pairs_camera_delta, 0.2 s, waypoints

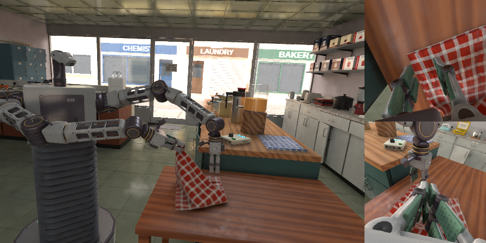R -16 114 1022, 82 39 42, 30 34 -89, 3. L 169 242 1159, 1 98 21, -7 21 -98, 44. Camera 1295, 5 -98 -21

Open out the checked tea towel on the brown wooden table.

R: position x=+0 y=+0 z=+0 rotation rx=-0.1 ry=+0.1 rz=-0.1 grip=-3 | L: position x=-1 y=+7 z=+5 rotation rx=+0.7 ry=-2.4 rz=+2.0
